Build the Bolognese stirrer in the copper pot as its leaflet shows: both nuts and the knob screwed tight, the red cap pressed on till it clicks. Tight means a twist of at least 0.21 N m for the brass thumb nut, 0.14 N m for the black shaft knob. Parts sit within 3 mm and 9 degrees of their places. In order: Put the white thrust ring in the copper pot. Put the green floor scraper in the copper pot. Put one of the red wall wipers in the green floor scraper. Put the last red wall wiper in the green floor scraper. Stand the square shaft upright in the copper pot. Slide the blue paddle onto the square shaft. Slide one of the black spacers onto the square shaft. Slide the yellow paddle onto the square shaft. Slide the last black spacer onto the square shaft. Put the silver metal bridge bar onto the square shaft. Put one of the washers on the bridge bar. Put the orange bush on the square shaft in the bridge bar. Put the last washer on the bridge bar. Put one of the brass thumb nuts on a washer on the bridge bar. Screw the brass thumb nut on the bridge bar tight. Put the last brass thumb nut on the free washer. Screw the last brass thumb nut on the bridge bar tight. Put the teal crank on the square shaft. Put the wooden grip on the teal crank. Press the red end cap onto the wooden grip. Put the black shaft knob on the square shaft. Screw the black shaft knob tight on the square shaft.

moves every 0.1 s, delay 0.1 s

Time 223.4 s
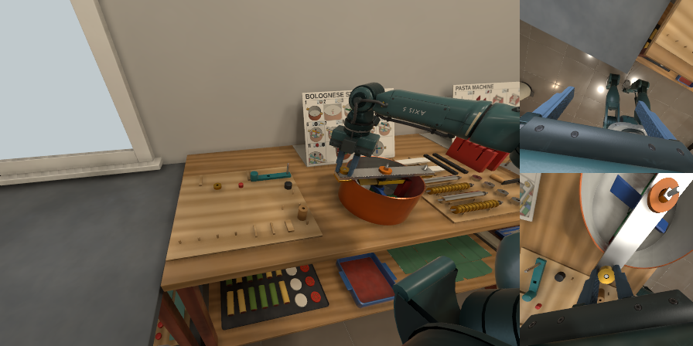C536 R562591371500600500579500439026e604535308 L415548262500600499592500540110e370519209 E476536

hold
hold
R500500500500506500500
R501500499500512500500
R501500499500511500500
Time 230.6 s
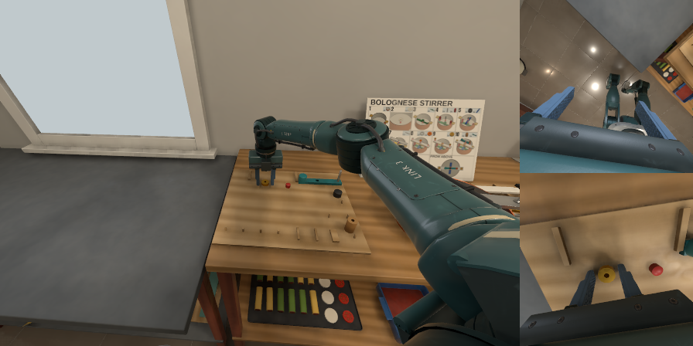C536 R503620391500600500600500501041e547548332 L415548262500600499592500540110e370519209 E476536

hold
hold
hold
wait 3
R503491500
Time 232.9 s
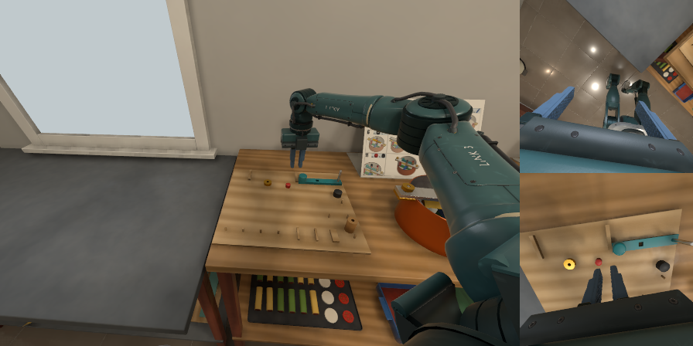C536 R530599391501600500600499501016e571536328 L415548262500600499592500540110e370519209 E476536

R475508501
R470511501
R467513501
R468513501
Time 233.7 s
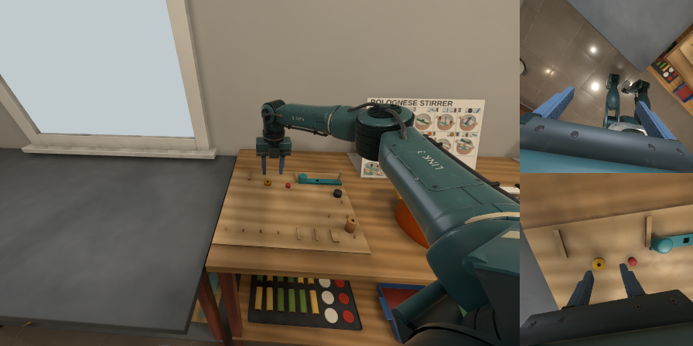C536 R509608392501600500600499501047e553541332 L415548262500600499592500540110e370519209 E476536

R496505500
hold
hold
hold
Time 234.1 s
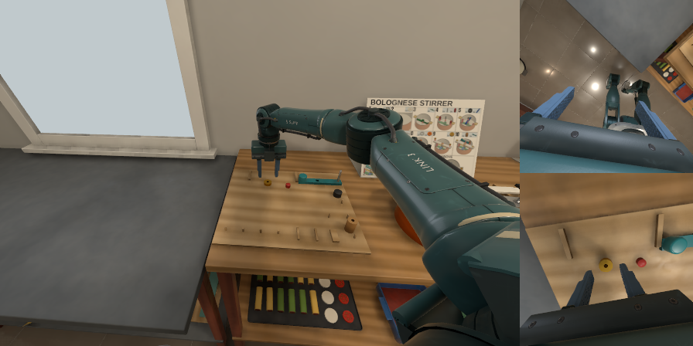C536 R506610392500600500600500501047e550542332 L415548262500600499592500540110e370519209 E476536

R499506500500500501494
R499513500
R499518500
R499518500500500500504
R500515500
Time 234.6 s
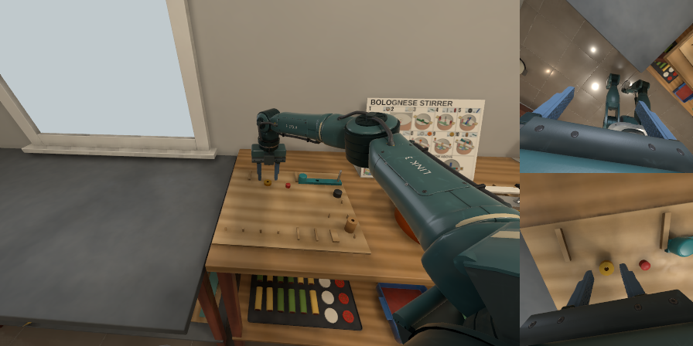C536 R506615391500600500600500501047e550545332 L415548262500600499592500540110e370519209 E476536

R500511500
R500506500
hold
hold
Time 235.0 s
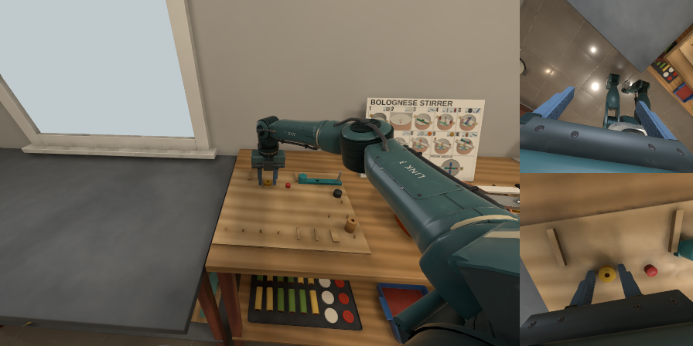C536 R505620391500600500600500501041e549547332 L415548262500600499592500540110e370519209 E476536

R501500500500500500475
hold
hold
hold
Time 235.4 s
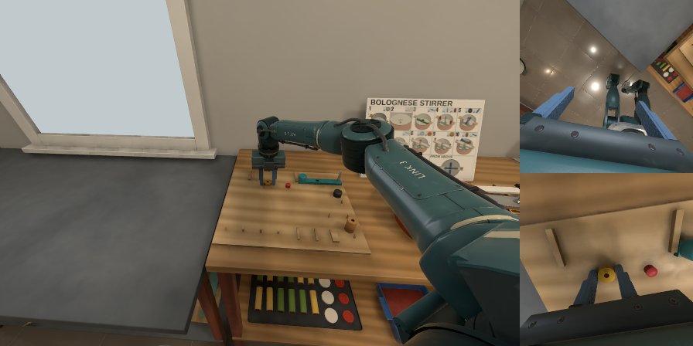C536 R506620391500600500600500501029e549548332 L415548262500600499592500540110e370519209 E476536

hold
hold
R504491499
R510482498
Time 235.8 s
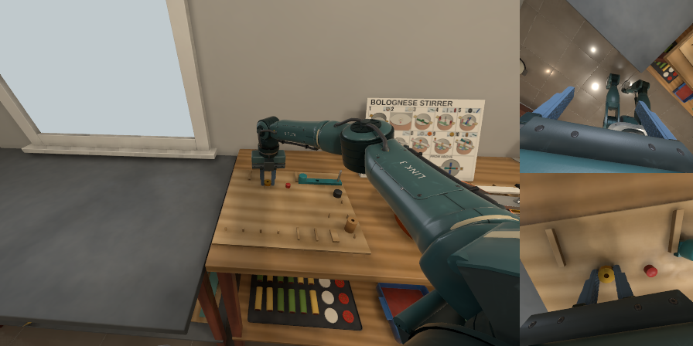C536 R506620391500600500600500501026e549547332 L415548262500600499592500540110e370519209 E476536

R522475495
R532473492
R544469491
R551467489
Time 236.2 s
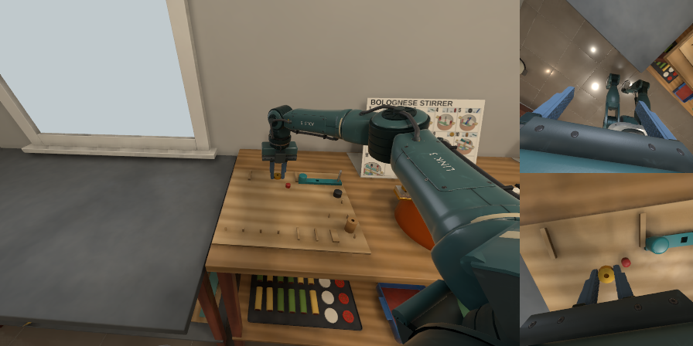C536 R516609389500600501600500501026e560542331 L415548262500600499592500540110e370519209 E476536

R555467488
R555468487
R556469487e543487478
R555471487
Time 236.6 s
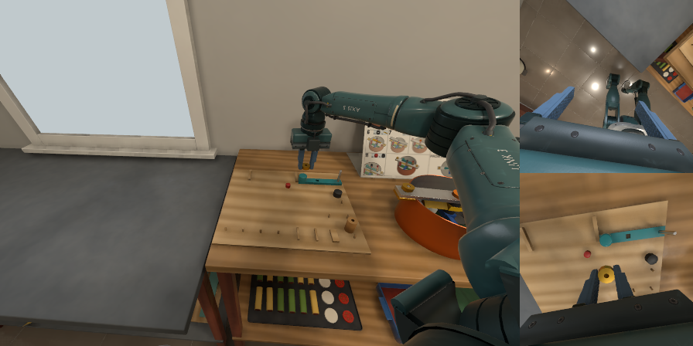C536 R539595384500600501600500501026e582535324 L415548262500600499592500540110e370519209 E476536

R551474488499500500500
R546477490
R539481492
R532486493
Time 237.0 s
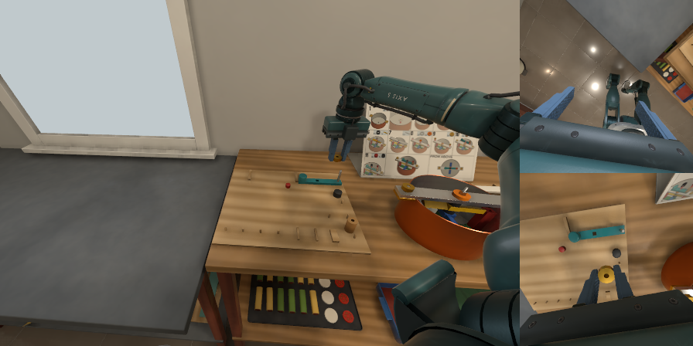C536 R560584379499600500600501501026e596533315 L415548262500600499592500540110e370519209 E476536

R524491495
R516495497
R508498498
hold
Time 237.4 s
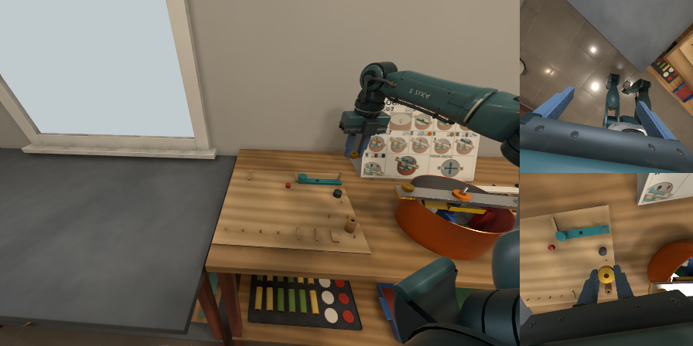C536 R569581377500600500600500501026e602533310 L415548262500600499592500540110e370519209 E476536

R500500500
hold
B500500499
B501496489
B502488472
B502481454
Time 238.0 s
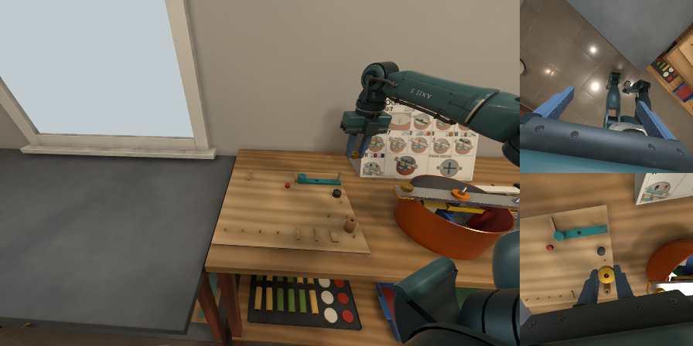C536 R569581377500600500600500501026e602534310 L415548262500600499592500540110e370519209 E476536

B502476443
B503475440
B503477445
B502483458
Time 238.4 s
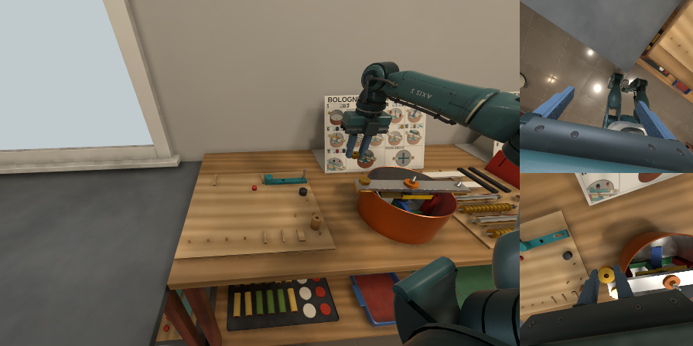C536 R569581377500600500600500501026e602534310 L415548262500600499592500540110e370519209 E476536

B501490477
B501495488
B503493481
B506487463
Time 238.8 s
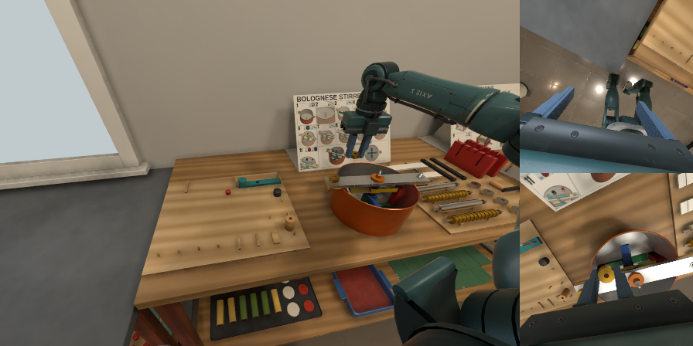C536 R569581377500600500600500501026e602534310 L415548262500600499592501540110e370519209 E476536

B508480447
B509477439
B509477440
B508481449
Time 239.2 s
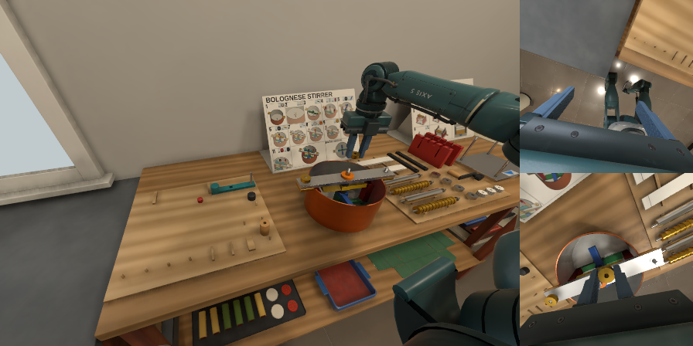C537 R569581377500600500600500501026e602534309 L415548262500600499592500540110e370519208 E476536

B505487466
B502494485
hold
hold
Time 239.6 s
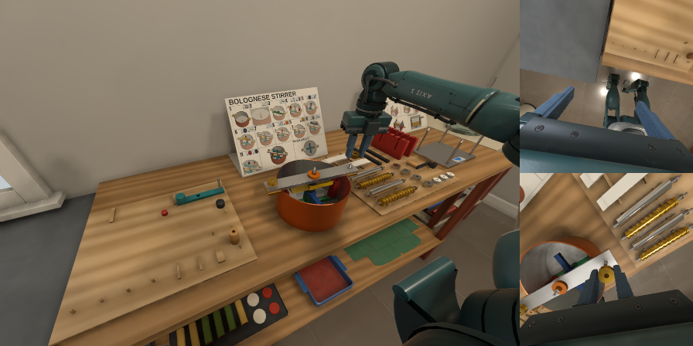C537 R569581377499600500600501501026e602534309 L415548262500600499592501540110e369519208 E476536

hold
hold
hold
hold
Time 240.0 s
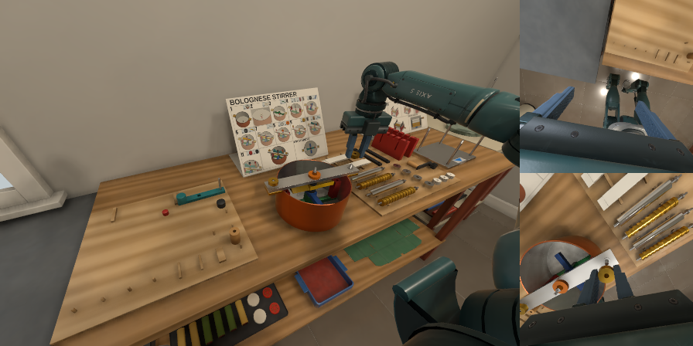C536 R569581377500600500600500501026e602534310 L415548262500600499592500540110e370519209 E476536

R499499502500494500500
R499499504500487500500
R499500503500478500500
R499500502500470500500
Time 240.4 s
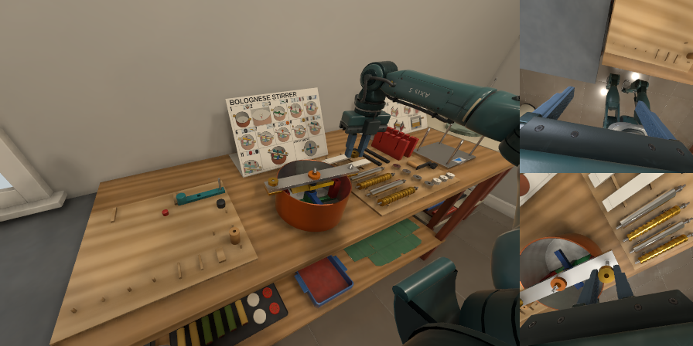C536 R569581378500600500599500514026e601533310 L415548262500600499592500540110e370519209 E476536

R500500501500462500500
R500500501500457500500
R500500501500454501500
R500500501500453501500
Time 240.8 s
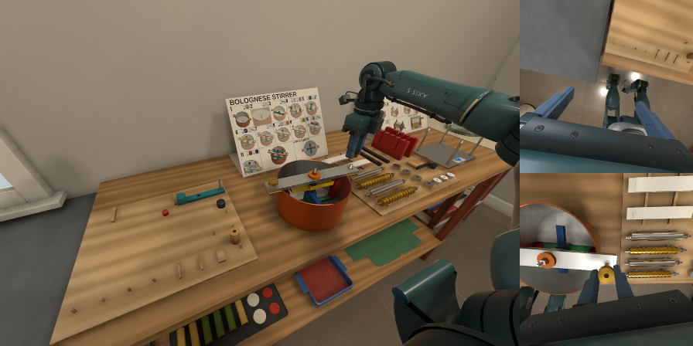C536 R569581379500600500576500565026e601534311 L415548262500600499592500540110e370519209 E476536

R500500500500452500500e499498501
R500500500500452500500
R499499501500452500500
R500500501500452500500
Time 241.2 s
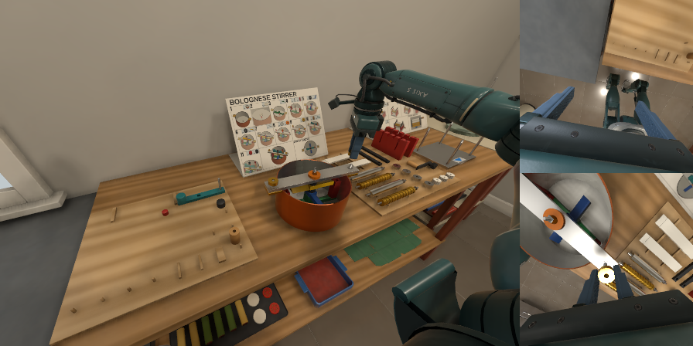C536 R569581379500600500517500599026e601534311 L415548262500600499592500540110e370519209 E476536

R500500501500452500500
R500501500499453500500
R500501501499452500500e499499500
R499500501500452501500
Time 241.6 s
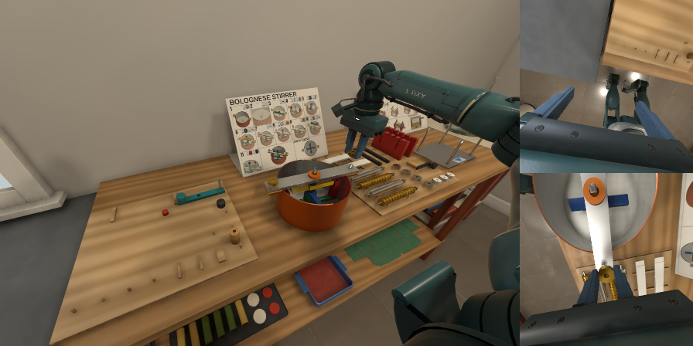C536 R569581379500600500450500587026e600534311 L415548262500600499592500540110e370519209 E476536

R499499501500453501500
R500500500500454500500
R500501501500458500500
R500501500500463500500e499497501
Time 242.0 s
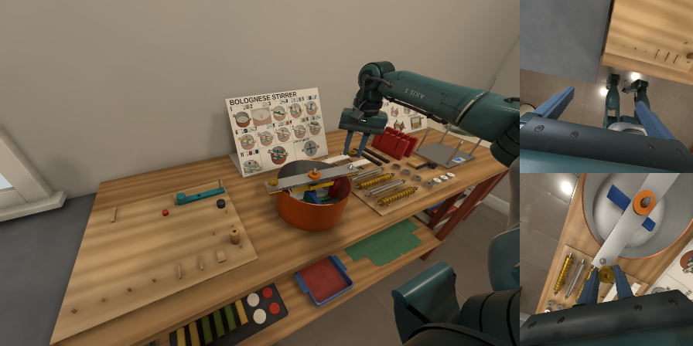C536 R569581380500600500407500536026e600535312 L415548262500600499592500540110e370519209 E476536

R500500501500469500500
R500500501500475500500
R500503501500484500500
R500506501500491500500
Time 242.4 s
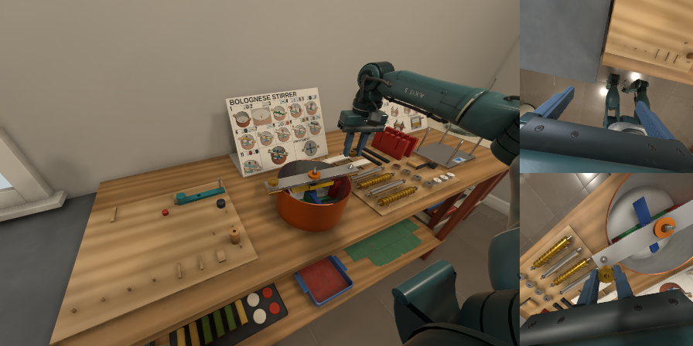C536 R569581380500600500400500495026e600534312 L415548262500600499592500540110e370519209 E476536

hold
R500501501500499500500
hold
hold
R502504494
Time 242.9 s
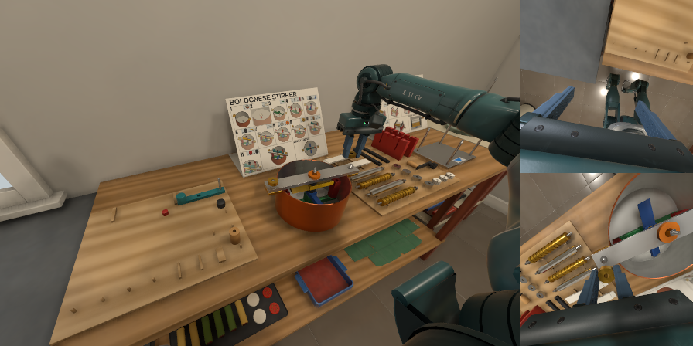C536 R568583380500600500401500489026e600534312 L415548262500600499592500540110e370519209 E476536

R503507490
R503509492
R501509497
R500509500
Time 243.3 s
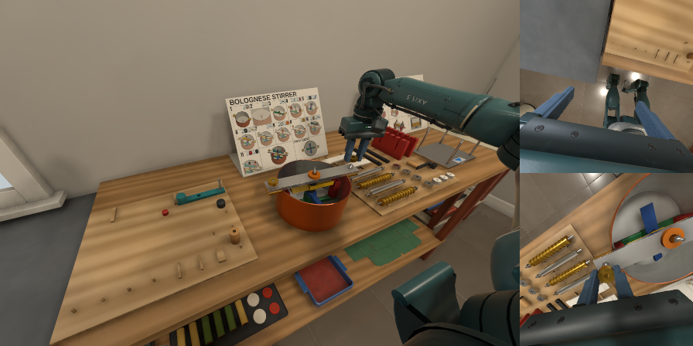C536 R569585378500600500401500489026e602536310 L415548262500600499592500540110e370519209 E476536

R500508500
R500507500
R500506500
hold
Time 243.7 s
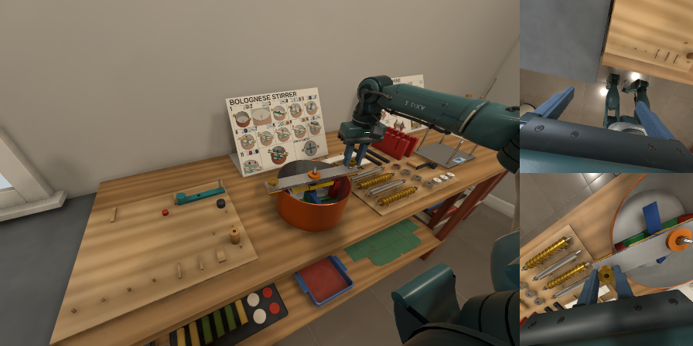C536 R569589378500600500401500489026e602537310 L415548262500600499592500540110e370519209 E476536

hold
hold
R500501500500523500500
R499501500500547500500
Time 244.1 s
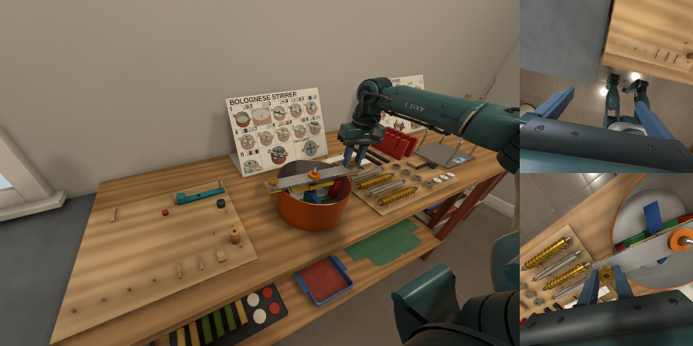C536 R569589378500600500400500492026e602537310 L415548262500600499592500540110e370519209 E476536

R499501501500558500500
R499501501500558500500e499498501
R499501501500558499500
R499501501500559499500
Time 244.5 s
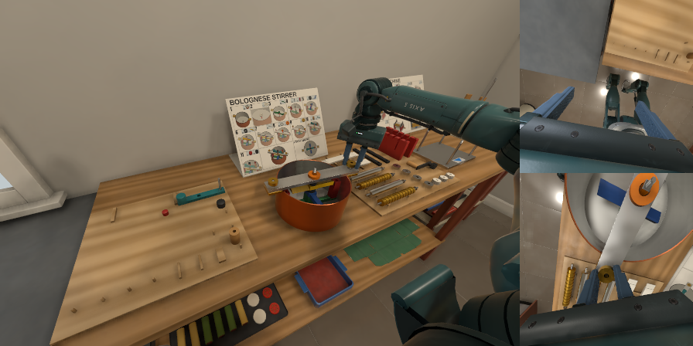C536 R569590378500600500427500568026e602537310 L415548262500600499592500540110e370520209 E476536

R500501501500559499500
R500501501500559499500
R500501501500559499500e498497502
R500501501500558499500
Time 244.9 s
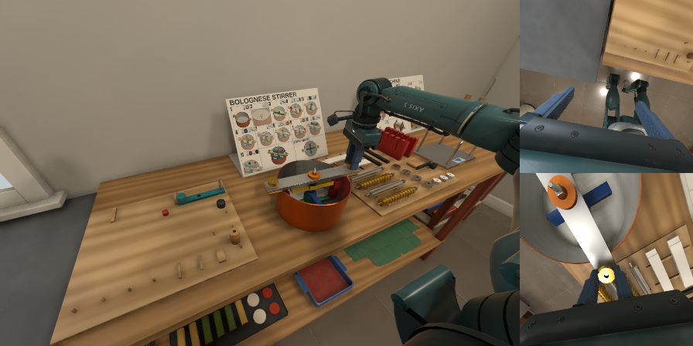C536 R569590378500600500503500600026e602537310 L415548262500600499592500540110e370520209 E476536

R500501501500558500500
R500501502500559500500
R500501501500559499500
R500501501500559499500e499498501
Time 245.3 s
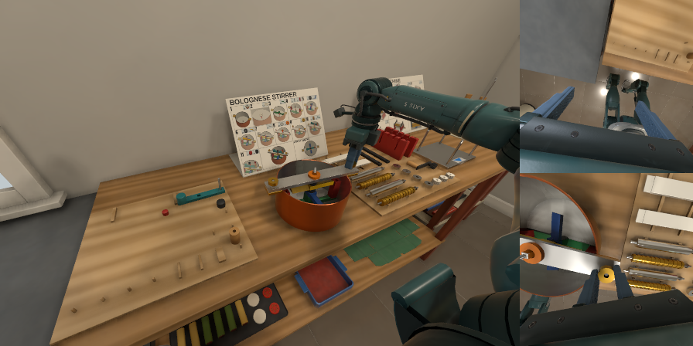C536 R569589378500600500577500564026e602537310 L415548262500600499592500540110e370519209 E476536

R500501501500558500500
R500501501500558500500
R501501501500559499500
R501501501500559499500e499497501
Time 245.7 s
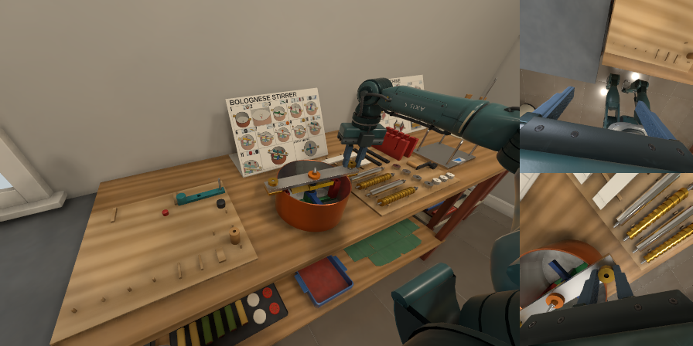C536 R569590378499600500599501484026e602536310 L415548262500600499592500540110e370519209 E476536

R501501501500559499500
R501501501500559499500
R501501501500558499500
R501501500500558499500
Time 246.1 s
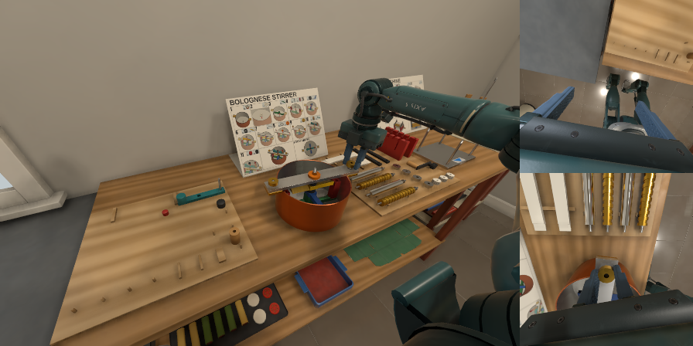C536 R570590378499600500553501415026e602536310 L415548262500600499592500540110e370520209 E476536

R501501500499559499500e499496500
R500501500499559499500
R500501500499558499500
R500501500499555499500
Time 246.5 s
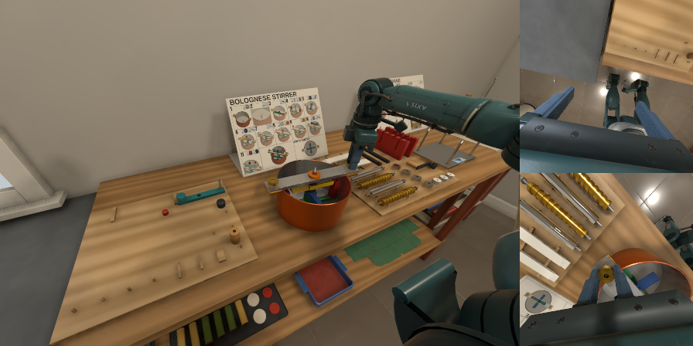C536 R570589378499600501472500404026e603535310 L415548262500600499592500540110e370519209 E476536

R500501500499535499500
R500501500500514500500
R500501500500502500500
hold
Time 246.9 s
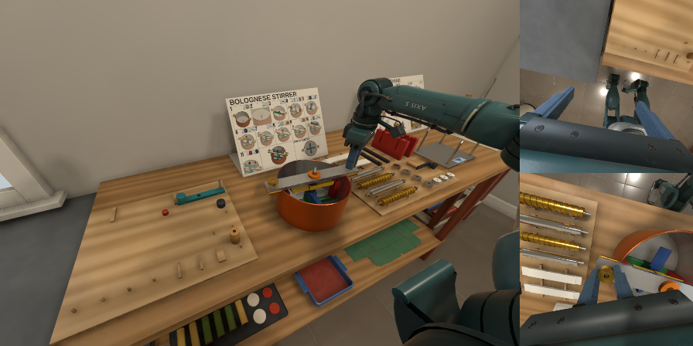C536 R570590378500600500435500424026e603535310 L415548262500600499592500540110e370519209 E476536

R500501500500500500515
R500501500500500500510
hold
hold
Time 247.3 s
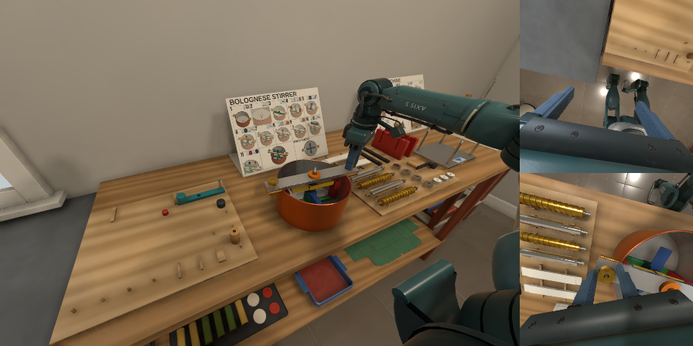C536 R570590378500600500435500424036e603535310 L415548262500600499592500540110e370519209 E476536

R500500500500496500500
R500500501500476500500
R501501501500454500500
R501501501500443500500
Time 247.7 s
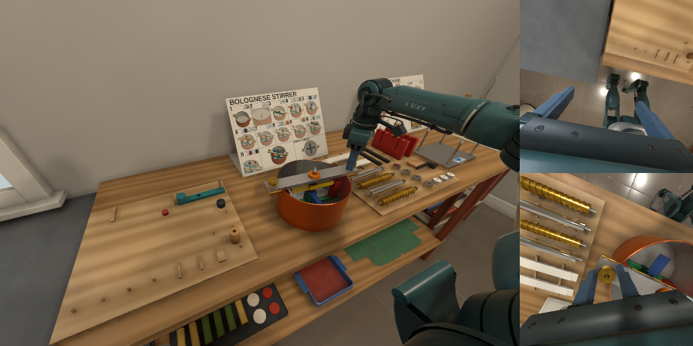C536 R570590378500600500454500411036e602536310 L415548262500600499592500540110e370519209 E476536

R500500501500441500500e499498501
R500499501500441501500
R500500500500442501500
R500501500500442500500
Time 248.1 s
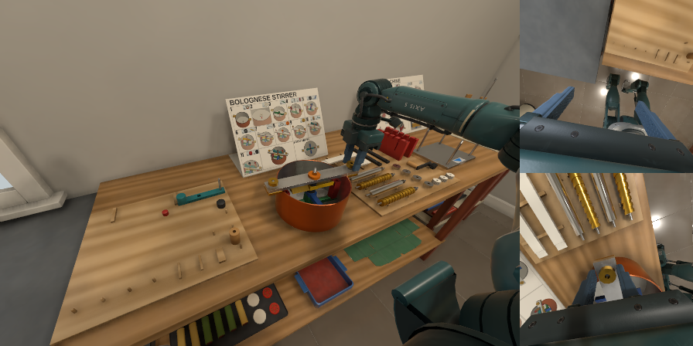C536 R570590378499600500537500407036e602536310 L415548262500600499592500540110e370520209 E476536

R500500500500441500500
R500500501500440500500
R500500500500441501500e499497501
R499500500500441501500
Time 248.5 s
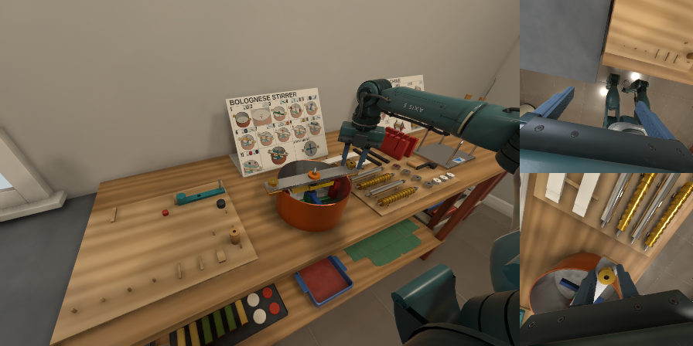C536 R570590378500600500594500467036e602537310 L415548262500600499592500540110e370520209 E476536

R499499500500441501500
R499500500500441500500
R500500500500441500500
R500500500500441501500
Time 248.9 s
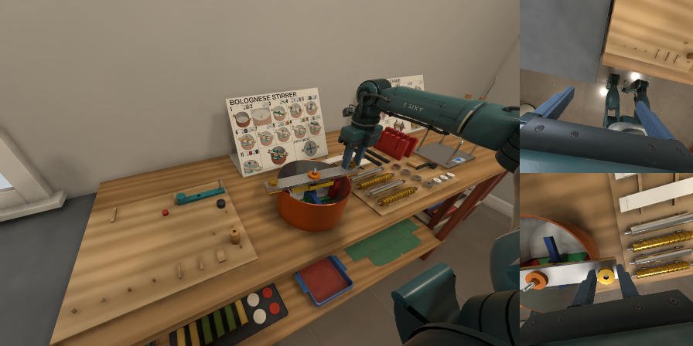C536 R569590378500600500587500549036e602536310 L415548262500600499592500540110e370519209 E476536

R500500500500441501500
R500500499500441501500e500498500
R499500499500441500500
R499500500500441500500
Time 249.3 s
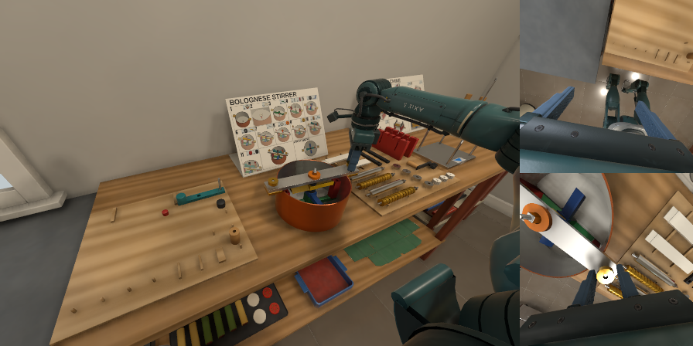C536 R569590378500600500519501598036e602537310 L415548262500600499592500540110e370519209 E476536

R500500500500441500500
R501500500500441501500
R501500499500445501481
R500500499500465500500
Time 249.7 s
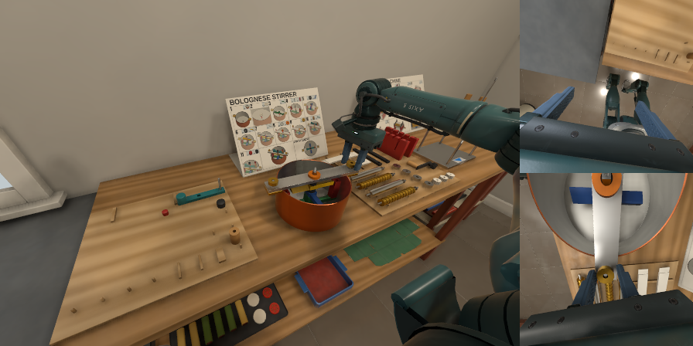C536 R569590378500600500439500579036e602537310 L415548262500600499592500540110e370519209 E476536

R500500500500487500500
hold
R500500500500504500500
R500500501500524500500e499497501
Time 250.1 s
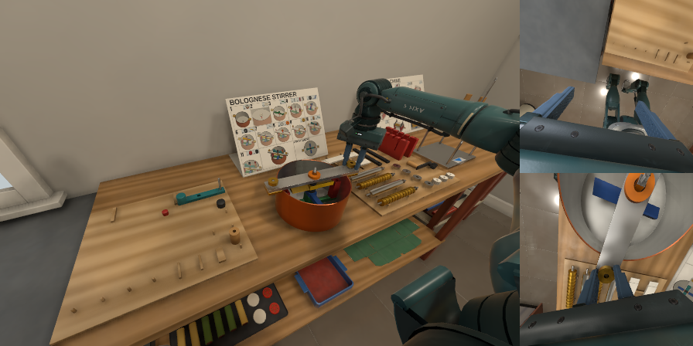C536 R569590378500600500424500565026e602538310 L415548262500600499592500540110e370519209 E476536

R499500501500546500500
R499500501500557499500
R499500501500559499500
R500500501500559499500e498498502
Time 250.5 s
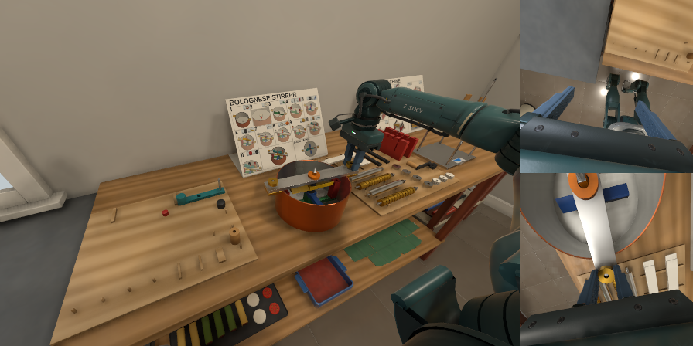C536 R569591378500600500479500598026e602537310 L415548262500600499592500540110e370520209 E476536

R500500502500559500500
R500500502500560499500
R500500502500560499500
R500500502500560499500e499496500
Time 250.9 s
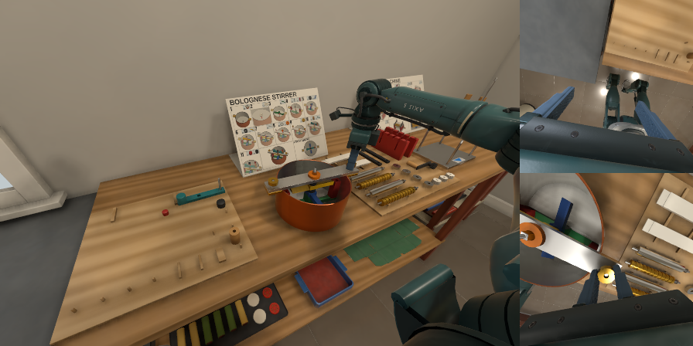C536 R569590378500600499560500580026e602537310 L415548262500600499592500540110e370519209 E476536

R500500502500559499500
R500500502500559499500
R501500502500560499500
R501500502501560499500
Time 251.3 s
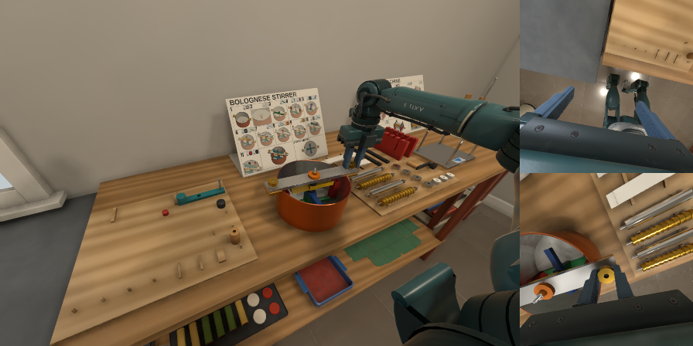C536 R569590378499600499600501508026e602536310 L415548262500600499592500540110e370520209 E476536

R501500502501559499500
R501500502500559499500e500497499
R501500502500560498500
R501500501500560498500
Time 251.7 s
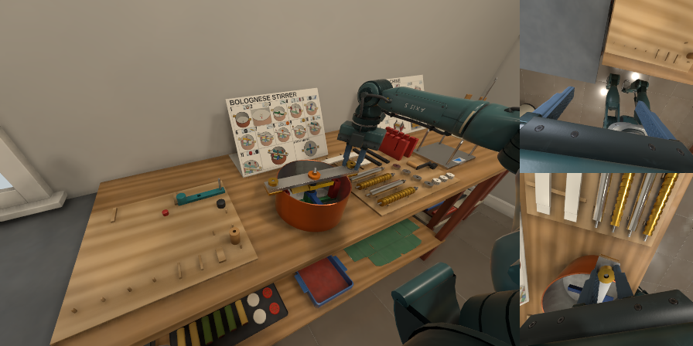C536 R569591378499600500571501430026e602536310 L415548262500600499592500540110e370520209 E476536

R501500501500560498500
R501500501500560499500
R501500501500560499500e499496500
R501500501500559499500
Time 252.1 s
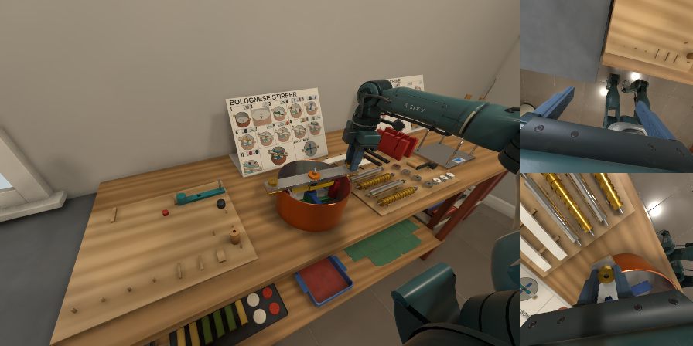C536 R569591378499600500493500400026e603536310 L415548262500600499592500540110e370520209 E476536

R501500500500555499500
R501500500500536499500
hold
R501500500499503499500
